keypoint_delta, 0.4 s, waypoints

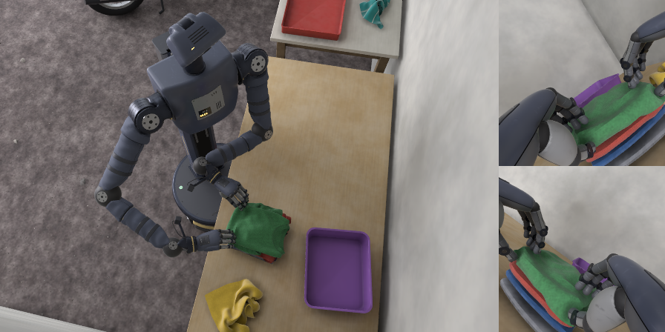R -120 1507 448, 62 76 19, 76 -64 11, 28, tips 15 25 124, 21 68 125, 4 68 126, -13 68 121, -28 69 109. L -81 1507 577, 46 76 -46, -63 64 44, 27, tips 15 -26 124, 21 -68 126, 4 -67 125, -13 -66 122, -27 -68 109. Base. Camera 2382, -2 89 45, 100 2 0

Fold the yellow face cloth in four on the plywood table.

R499499500503497501496503501t500501500i500500500m500499500r500500500l499500500 L499499501504497497498503501t500499500i500501500m500501500r500500500l500499500 B500500500
